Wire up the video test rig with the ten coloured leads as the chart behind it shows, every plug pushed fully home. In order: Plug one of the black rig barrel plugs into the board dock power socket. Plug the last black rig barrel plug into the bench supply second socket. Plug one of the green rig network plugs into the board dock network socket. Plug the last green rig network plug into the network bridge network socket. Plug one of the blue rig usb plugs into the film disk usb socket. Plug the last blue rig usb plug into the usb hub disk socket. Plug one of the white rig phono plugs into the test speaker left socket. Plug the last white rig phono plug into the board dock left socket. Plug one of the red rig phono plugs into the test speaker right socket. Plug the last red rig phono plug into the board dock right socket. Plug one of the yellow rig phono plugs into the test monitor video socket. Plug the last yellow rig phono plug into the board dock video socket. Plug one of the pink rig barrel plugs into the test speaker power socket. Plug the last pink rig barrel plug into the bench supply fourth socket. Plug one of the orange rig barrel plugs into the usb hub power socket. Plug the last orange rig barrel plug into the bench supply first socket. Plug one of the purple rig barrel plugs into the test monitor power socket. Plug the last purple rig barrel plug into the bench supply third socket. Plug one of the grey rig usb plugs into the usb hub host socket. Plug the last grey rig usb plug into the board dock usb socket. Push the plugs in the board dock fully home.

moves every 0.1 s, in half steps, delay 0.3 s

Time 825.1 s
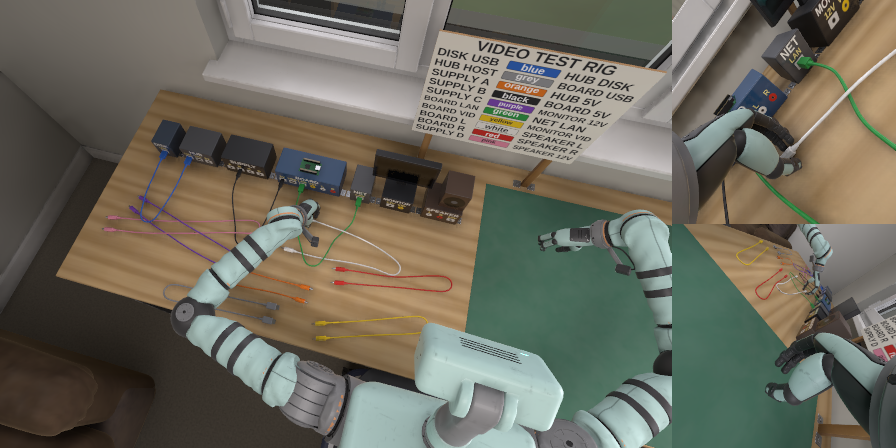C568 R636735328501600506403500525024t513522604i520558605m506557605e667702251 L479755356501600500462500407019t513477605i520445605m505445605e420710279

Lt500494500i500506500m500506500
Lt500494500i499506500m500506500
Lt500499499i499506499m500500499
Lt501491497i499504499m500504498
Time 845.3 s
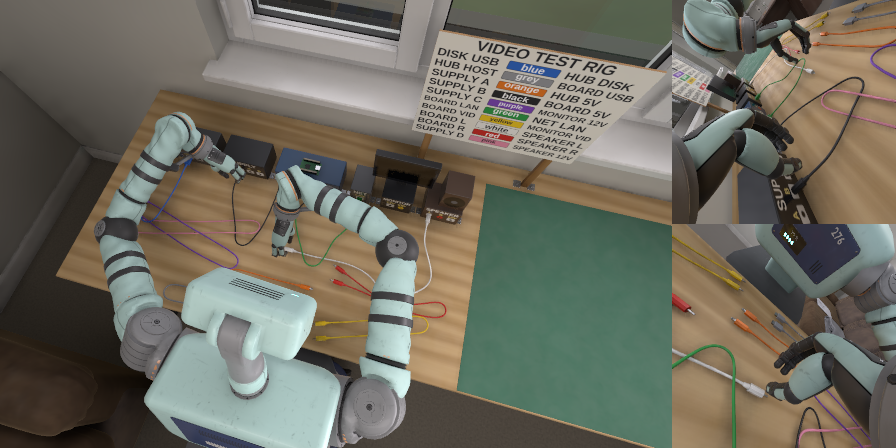C568 R464744332499600500458500409020t513523604i520555605m506555605e528693311 L424736381502600505404500529021t513477605i520444605m505444606e364715330

R503528498
R502520496
R502514496
R501506497
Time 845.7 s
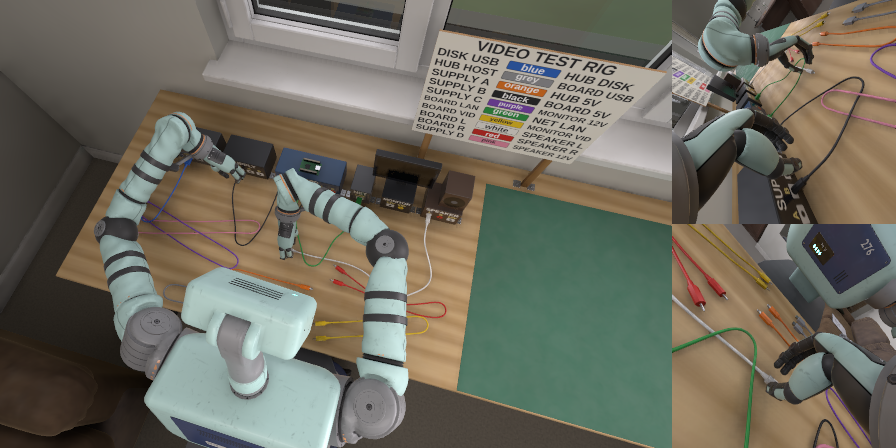C568 R466752333500600500473500404020t513523604i520555605m506555605e524696312 L424736381502600505404500529021t513477605i520444605m505444606e364715330

hold
hold
Ri500501500
hold
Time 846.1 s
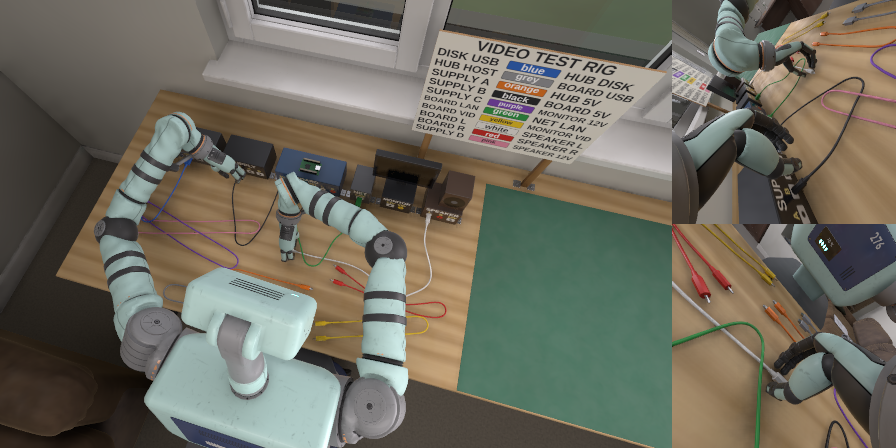C568 R466755333500600500473500404020t513523604i520555605m506555605e524697312 L424735381502600505404500529021t513477605i520444605m505444606e364715330

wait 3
R499500498t500500501
hold
Rt499500501
hold
hold
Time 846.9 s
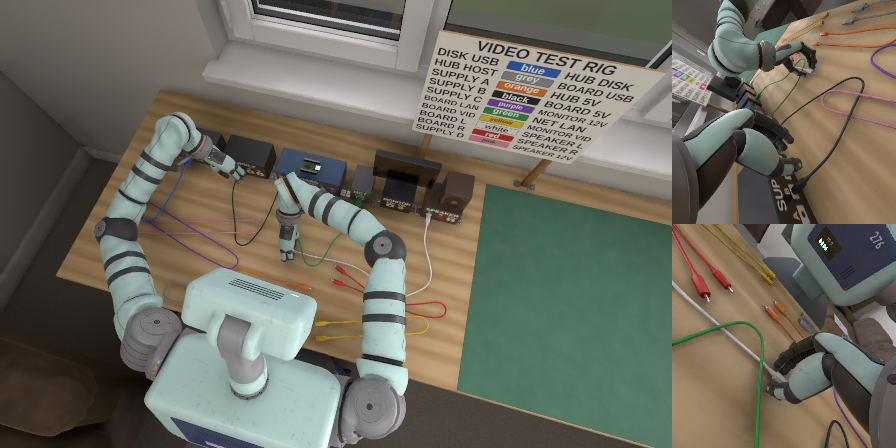C568 R466755333500600500473500404019t514524605i520556605m506556605e524697312 L424736381502600505404500529021t513477605i520444605m505444606e364715330

Rt498504500i500497500m500497500
Rt499507500i500495500m500495500
Ri500495500m500495500
Rt499508499i500495500m500495500
Rt499510499i500495500m500495500
Ri500495500m500494500
